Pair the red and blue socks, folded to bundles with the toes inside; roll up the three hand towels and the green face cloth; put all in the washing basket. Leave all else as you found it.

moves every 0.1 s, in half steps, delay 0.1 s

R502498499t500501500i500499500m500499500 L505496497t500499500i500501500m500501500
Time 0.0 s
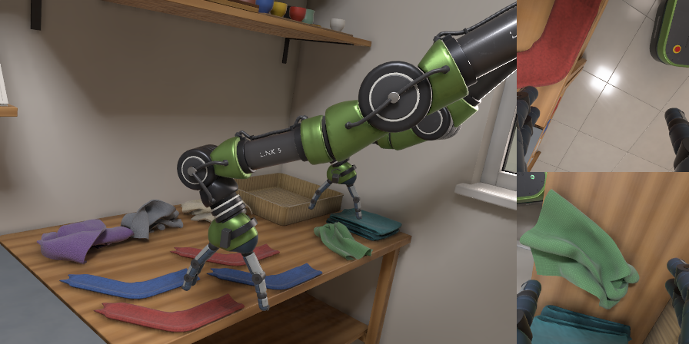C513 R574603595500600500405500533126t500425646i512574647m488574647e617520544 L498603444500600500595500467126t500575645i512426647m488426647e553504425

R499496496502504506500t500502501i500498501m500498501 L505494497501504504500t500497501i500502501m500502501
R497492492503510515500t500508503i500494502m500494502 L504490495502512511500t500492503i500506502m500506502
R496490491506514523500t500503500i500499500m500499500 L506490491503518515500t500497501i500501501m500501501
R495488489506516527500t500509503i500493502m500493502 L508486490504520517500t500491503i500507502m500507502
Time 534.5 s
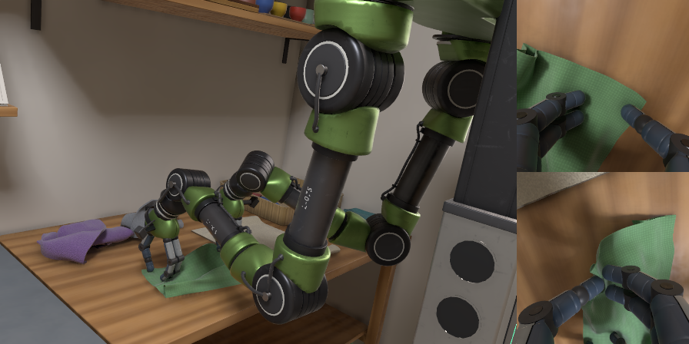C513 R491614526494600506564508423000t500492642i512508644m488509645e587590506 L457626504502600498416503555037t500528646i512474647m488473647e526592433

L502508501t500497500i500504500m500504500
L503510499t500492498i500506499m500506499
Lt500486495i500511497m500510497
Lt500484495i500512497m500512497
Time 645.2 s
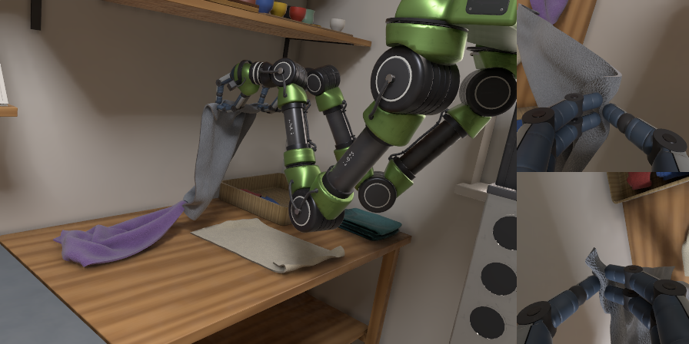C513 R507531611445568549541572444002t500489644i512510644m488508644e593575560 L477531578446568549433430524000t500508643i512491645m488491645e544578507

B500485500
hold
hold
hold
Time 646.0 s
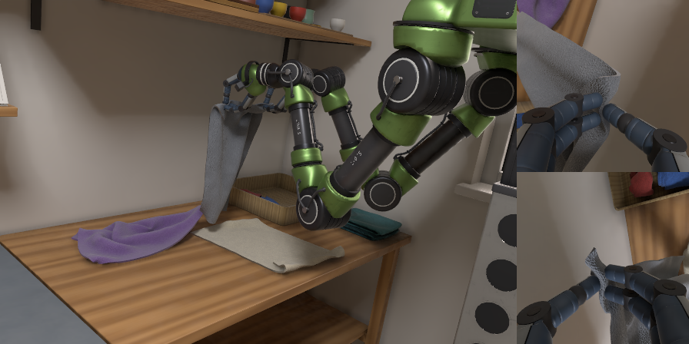C513 R512531616445568549540573445002t500489644i512510644m488508644e599575566 L482531583446568549433430523000t500508643i512491645m488491645e550578513

hold
hold
hold
hold
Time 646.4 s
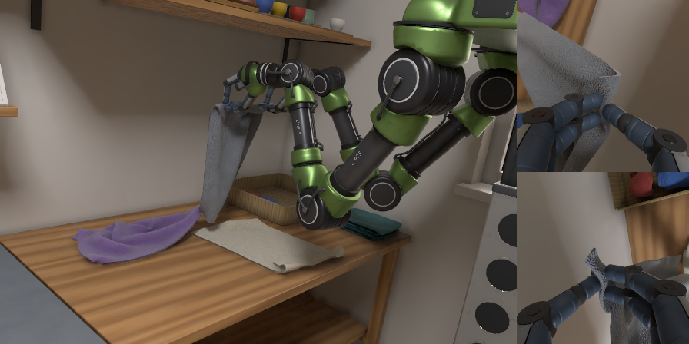C513 R511531616445568549541573445002t500489644i512510644m488508644e599575566 L482531583446568549433430523000t500508643i512491645m488491645e550578513

hold
hold
hold
hold
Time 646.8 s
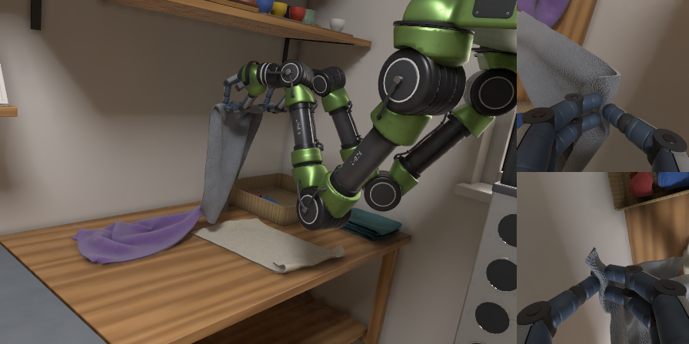C513 R512531616445568549540573445002t500489644i512510644m488508644e599575566 L482531583446568549433430523000t500508643i512491645m488491645e550578513

hold
hold
hold
hold
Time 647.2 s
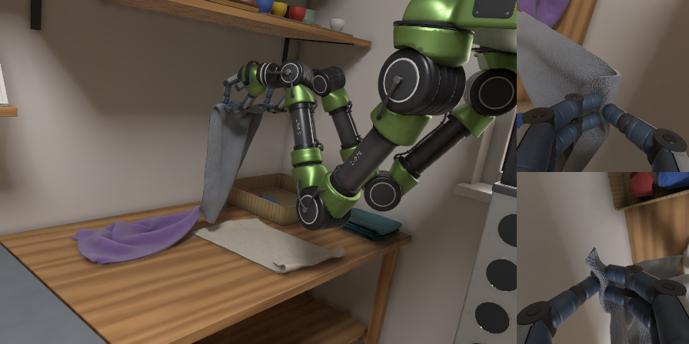C513 R512531616445568549541573445002t500489644i512510644m488508644e599575566 L482531583446568549433430523000t500508643i512491645m488491645e550578513

hold
hold
hold
hold
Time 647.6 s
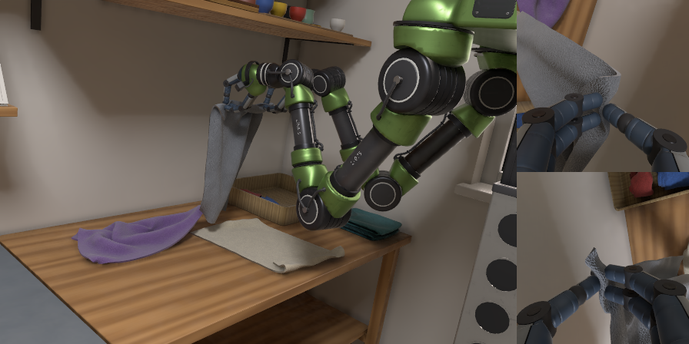C513 R512531616445568549541573445002t500489644i512510644m488508644e599575566 L482531583446568549433430523000t500508643i512491645m488491645e550578513

hold
R503498525 L503498525
R501498550498500499500 L500498552
R502496572 L500498574498502499500
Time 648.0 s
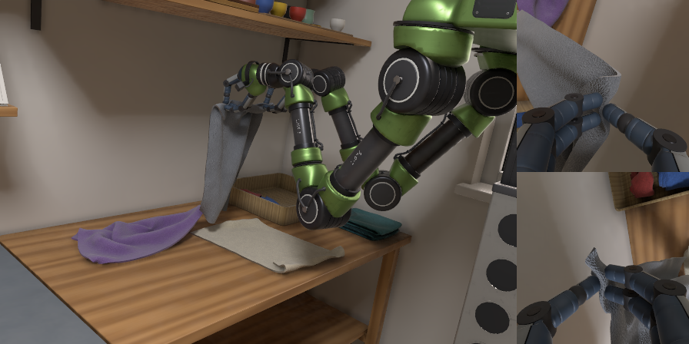C513 R511531618445568549541573445002t500489644i512510644m488508644e599575566 L482531585446568549433430523000t500508643i512491645m488491645e550578513

R500498578498500499500 L500498578
R499500573499500497500 L499500573497502501500
R495502563 L494502562497502501500
R486506544499500497500 L486508544498502499500
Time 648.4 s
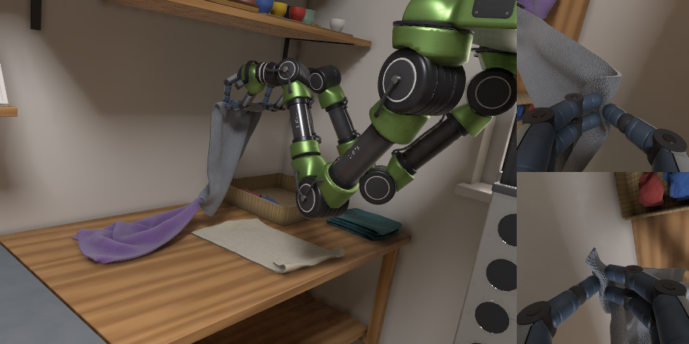C513 R511531631446569548542572444002t500489644i512510644m488508644e598573573 L481531598446569548433430525000t500508643i512491645m488491645e549573520

R478514527497500498500 L477514525498500496500
R470522510497500498500 L469522508498500496500
R468526498498500496500 L464526496498500496500
R470528488498500496500 L468528487498500496500
